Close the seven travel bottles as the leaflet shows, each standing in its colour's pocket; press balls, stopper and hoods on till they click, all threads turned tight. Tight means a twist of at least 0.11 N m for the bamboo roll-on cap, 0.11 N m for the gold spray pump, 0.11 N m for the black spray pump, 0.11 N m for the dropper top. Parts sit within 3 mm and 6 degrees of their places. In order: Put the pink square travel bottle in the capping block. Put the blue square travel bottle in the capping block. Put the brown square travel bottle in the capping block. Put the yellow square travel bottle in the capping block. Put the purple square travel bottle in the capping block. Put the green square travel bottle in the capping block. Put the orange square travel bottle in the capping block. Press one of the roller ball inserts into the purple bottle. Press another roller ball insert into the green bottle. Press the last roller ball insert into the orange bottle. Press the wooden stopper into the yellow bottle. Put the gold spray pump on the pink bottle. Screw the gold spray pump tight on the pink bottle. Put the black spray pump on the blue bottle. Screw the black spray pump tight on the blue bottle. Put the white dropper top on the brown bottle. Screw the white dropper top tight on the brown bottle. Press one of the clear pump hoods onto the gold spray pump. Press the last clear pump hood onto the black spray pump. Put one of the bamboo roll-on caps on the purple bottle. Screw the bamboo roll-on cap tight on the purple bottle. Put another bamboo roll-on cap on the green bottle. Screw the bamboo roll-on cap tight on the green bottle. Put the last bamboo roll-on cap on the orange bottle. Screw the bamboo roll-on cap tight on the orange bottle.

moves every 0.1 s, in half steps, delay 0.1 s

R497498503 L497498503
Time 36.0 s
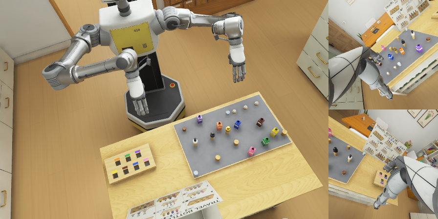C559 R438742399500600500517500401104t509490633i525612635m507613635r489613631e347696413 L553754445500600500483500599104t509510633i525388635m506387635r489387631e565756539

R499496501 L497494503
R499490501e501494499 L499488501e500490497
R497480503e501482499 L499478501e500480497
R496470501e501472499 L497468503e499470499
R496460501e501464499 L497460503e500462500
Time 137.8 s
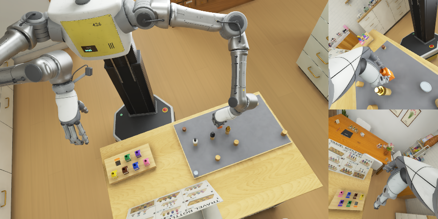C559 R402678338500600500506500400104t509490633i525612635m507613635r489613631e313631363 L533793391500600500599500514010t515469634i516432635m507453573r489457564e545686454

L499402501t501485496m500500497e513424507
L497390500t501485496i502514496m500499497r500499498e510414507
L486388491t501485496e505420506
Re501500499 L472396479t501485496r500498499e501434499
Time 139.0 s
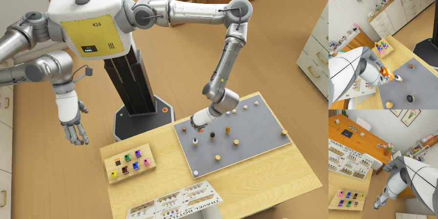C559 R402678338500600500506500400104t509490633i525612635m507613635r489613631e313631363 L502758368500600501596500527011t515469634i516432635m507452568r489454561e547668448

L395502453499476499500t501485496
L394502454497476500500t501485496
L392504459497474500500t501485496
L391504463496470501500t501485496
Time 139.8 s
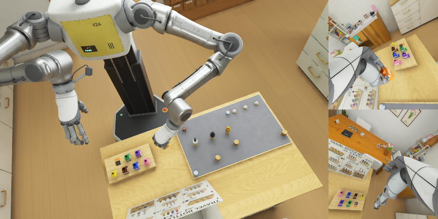C559 R402678338500600500505500400104t509490633i525612635m507613635r489613631e313631363 L458759350500600501578499562011t515469634i516432635m507452568r489454561e538693430

L393504480499460501500t500485496
L399504483499460499500t500485496
L404504489499460499500t500485496
L408502490499460499500t500485496
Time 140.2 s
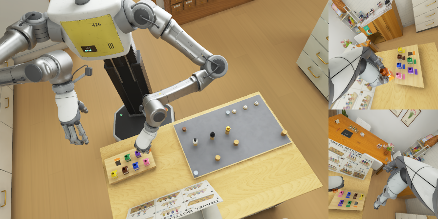C559 R402678338500600500505500400104t509490633i525612635m507613635r489613631e313631363 L437760346499600501558500581011t515469634i516432635m507452568r489454561e524714422

L414502493499460499500t500486496
L418504495499462499500t500486496
L424504498499462499500t500485496
L428504499499460499500t500486496
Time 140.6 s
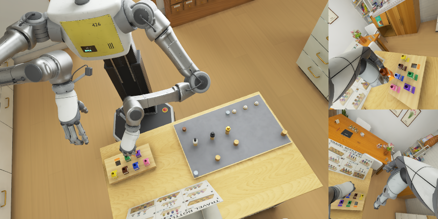C559 R402678338500600500505500400104t509490633i525612635m507613635r489613631e313631363 L420761344499600501533500594011t515469634i516432635m507452568r489454561e504730414

L432506501500460497500t500486496
L435508501500460497500t500486496e403530476
L439512502500460497500t500486496
L442516502499460499500t500486496
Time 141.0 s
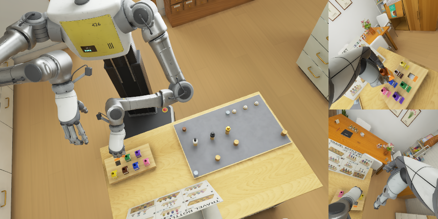C559 R402678338500600500505500400104t509490633i525612635m507613635r489613631e313631362 L406762343499600500505500600011t515469634i516432635m507452568r489454561e484738410

L446524504499462499500t500486496
L447532505500462497500t500486496
L453554506500464497500t500486496
L462574503499470499500t500486496e440518515
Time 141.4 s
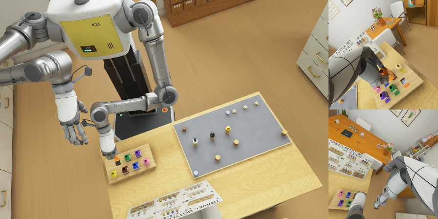C559 R402678338500600500506500400104t509490633i525612635m507613635r489613631e313631362 L395767343499600500478500597011t515469634i516432635m507452568r489454561e466743409

L479586504500482500500t500486496e470514517
L493582504t500486496e492512518
L501570504t500486496e501510516
L504556504t500486496e504506513
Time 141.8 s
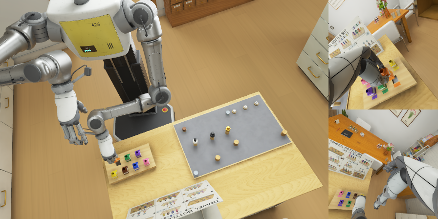C559 R402678338500600500506500400104t509490633i525612635m507613635r489613631e313631362 L391784344500600500467500594011t515469634i516432635m507452568r489454561e457746413

L504538502t500486496
L503522503t500486496
Lt500486496
Lt500486496
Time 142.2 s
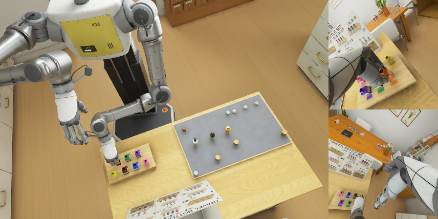C559 R402678338500600500505500400104t509490633i525612635m507613635r489613631e313631362 L391791344500600500467500594011t515469634i516432635m507452568r489454561e458748415

L501498501t500486496
Lt500486496
Lt500486496
Lt500486496
Lt500486496
Lt500486496
Lt500486496
L503500503t500486496
Lt500486496
Lt500486496
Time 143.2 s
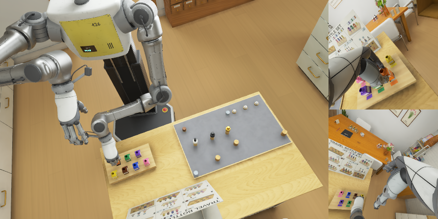C559 R402678338500600500506500400104t509490633i525612635m507613635r489613631e313631362 L392792344500600500467500594011t515469634i516432635m507452568r489454561e458748415

Lt500486496
Lt500486496
Lt500486496
L500502500t500486496
L501506499t500486496
L501508501t500486496
L501508501t500486496
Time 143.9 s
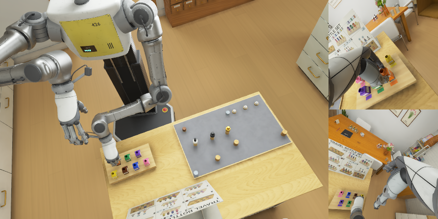C559 R402678338500600500506500400104t509490633i525612635m507613635r489613631e313631362 L392793343500600500467500594011t515469634i516432635m507452568r489454561e458748415

L500508503t500486496
L500508503t500486496
L501508501t500486496
L501508501t500486496
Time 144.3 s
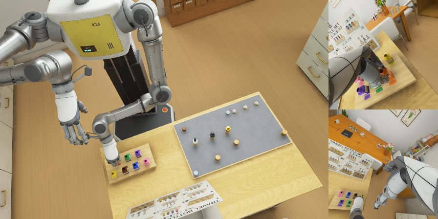C559 R402678338500600500506500400104t509490633i525612635m507613635r489613631e313631362 L392795344500600500467500594011t515469634i516432635m507452568r489454561e458748416

L501510501t499486496
L500510503t499486496
L500508503t499486496
L501508501t499486496
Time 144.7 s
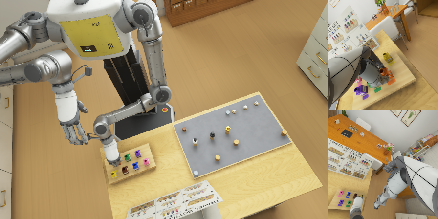C559 R402678338500600500506500400104t509490633i525612635m507613635r489613631e313631362 L392797344500600500467500594011t515469634i516432635m507452568r489454561e458748417

L501508501t499486496
L501506501t499486496
L500502503t499486496
Lt499486496
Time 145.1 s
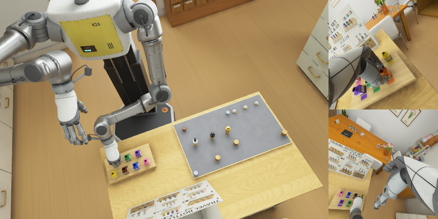C559 R402678338500600500506500400104t509490633i525612635m507613635r489613631e313631362 L392799343500600500467500594011t515469634i516432635m507452568r489454561e457749417

Lt499486496
Lt499486496
Lt499493498i501508498
L500496503t500501500i500501500
Li500499500
L500494503
L501492501t500501500i500499500
L501486501
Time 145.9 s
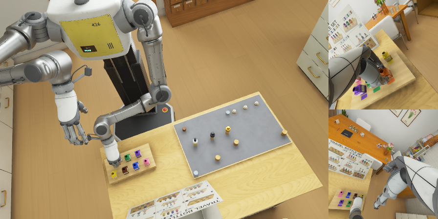C559 R402678338500600500506500400104t509490633i525612635m507613635r489613631e313631362 L392799344500600500467500594014t515471634i516430636m507452568r489454561e457749417

L500476500t499505500i500495500m500500501
L499462501t499506500i500493500m500501505r500502505e502492484
L511452506t500503500r500501506
L533448515500498500500m499500507r500501506
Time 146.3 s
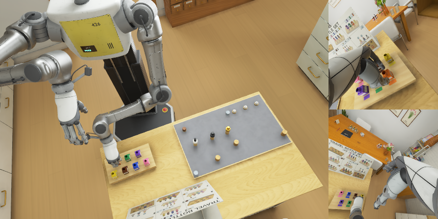C559 R402678338500600500506500400104t509490633i525612635m507613635r489613631e313631362 L392794344499600500467500594020t514475634i516425636m507452570r489454562e458748416

L561458527t500498500i500503499m499500508r500501507
L585476538500498500500t501493499i501508498m500500505r500501504e573504530
L601490543499496499500t500498500i500502500m500500503r500501503e586504542
L606500546e592500551
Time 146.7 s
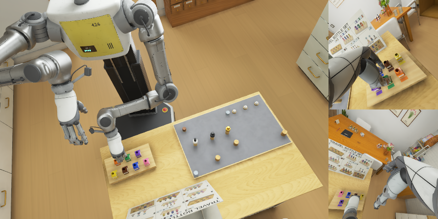C559 R402678338500600500506500400104t509490633i525612635m507613635r489613631e313631362 L403786348499600500466500594017t515473634i517427635m507453579r489456571e468749420

L608506547501498499500t500496499i500503499m499500500r500500499e590496558
L606508546501498499500t500500501i500501500m500500501r499500500e590490561
L603506546501496499500t500499500i500502500r499500500e587484561
L603506546t500494499i500507499m500500498r500500499e586478562
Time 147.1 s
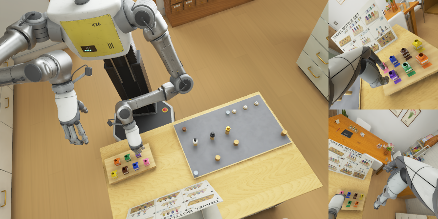C559 R402678338500600500506500400104t509490633i525612635m507613635r489613631e313631362 L425787357499600499464500593013t515470634i517428635m506453580r489456571e487748432

L603506546501496499500t500499500i499500500m500499500r501500500e586472565
L605506544500496500500t500502501m500500501e583464568
L605506544t499504501r500500501e580458568
L606506546500498500500e579452569
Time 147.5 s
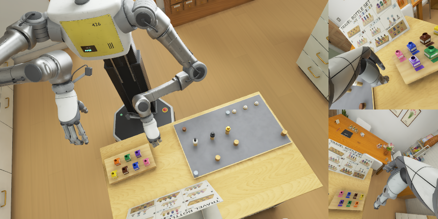C559 R402678338500600500506500400104t509490633i525612635m507613635r489613631e313631362 L446788366499600500462500592013t515470634i516429635m507453580r490457571e505742446

L605506547500496500500e574446567
L602504547e567438566
L602504544500496497500e563434564
L602506544e558430561
